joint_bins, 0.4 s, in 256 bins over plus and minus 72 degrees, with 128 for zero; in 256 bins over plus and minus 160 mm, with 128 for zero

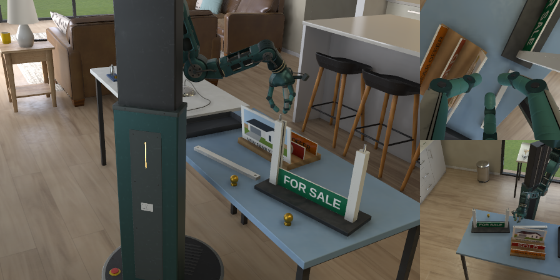R joints 81 12 103 22 -77 136, 171 -434 266, -8 -16 -98, -78 62 -4, 30, tips 0 -24 152, 20 11 152, -21 12 153. Torso joints 825. Base. Camera -1541 -537 890, 89 20 -41, 24 -97 3

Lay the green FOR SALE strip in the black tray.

149 145 114 141 115 110 52 128 128 128 128 128 128 128 128 128 128 128 128 128
